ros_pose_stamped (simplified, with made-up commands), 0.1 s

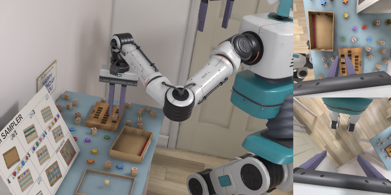R 372 20 295, 0 0 -100, 0 100 0, 128. L 264 544 66, 1 0 -100, 62 78 0, 23. Base. Camera -838 1317 817, 69 -57 -45, -58 -80 12
right_pose: {position: {x: 0.3718, y: 0.0203, z: 0.2948}, orientation: {x: 0.000, y: -1.000, z: 0.000, w: 0.000}}
right_gripper: {position: 0.1280}
left_pose: {position: {x: 0.2643, y: 0.5440, z: 0.0659}, orientation: {x: 0.330, y: 0.944, z: 0.001, w: 0.003}}
left_gripper: {position: 0.0228}
base: {forward: 0.0000, left: 0.0000, turn_left: 0.000}

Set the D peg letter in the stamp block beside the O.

right_pose: {position: {x: 0.3717, y: 0.0203, z: 0.2945}, orientation: {x: 0.000, y: -1.000, z: 0.000, w: 0.000}}
left_pose: {position: {x: 0.2168, y: 0.5792, z: 0.0662}, orientation: {x: 0.218, y: 0.976, z: 0.001, w: 0.002}}
left_gripper: {position: 0.0288}
base: {forward: -0.0001, left: -0.0001, turn_left: 0.000}
